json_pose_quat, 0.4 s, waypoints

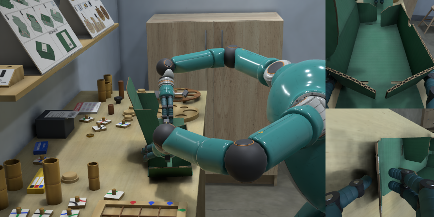R 508 -228 37, -7 66 -75, -7 74 66, 26, tips 0 -22 144, 12 22 146, -12 21 146. L 483 84 34, 4 -82 -57, -100 -4 -1, 126, tips 0 77 144, 12 -80 143, -12 -73 145. Base. Camera 367 1558 635, 8 -95 -29, -100 -8 -3
{"right": {"position": [0.508, -0.228, 0.037], "rotation": [0.020, 0.044, -0.934, -0.355], "gripper": 0.026, "thumb": [0.000, -0.022, 0.144], "index": [0.012, 0.022, 0.146], "middle": [-0.012, 0.021, 0.146]}, "left": {"position": [0.483, 0.084, 0.034], "rotation": [0.320, 0.636, -0.615, 0.338], "gripper": 0.126, "thumb": [0.000, 0.077, 0.144], "index": [0.012, -0.080, 0.143], "middle": [-0.012, -0.073, 0.145]}, "base": [0.000, 0.000, 0.000]}

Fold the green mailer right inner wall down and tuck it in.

{"right": {"gripper": 0.019, "thumb": [0.000, -0.018, 0.145], "index": [0.012, 0.017, 0.146], "middle": [-0.012, 0.017, 0.146]}, "left": {"gripper": 0.122, "thumb": [0.000, 0.073, 0.146], "index": [0.012, -0.079, 0.144], "middle": [-0.012, -0.068, 0.147]}}
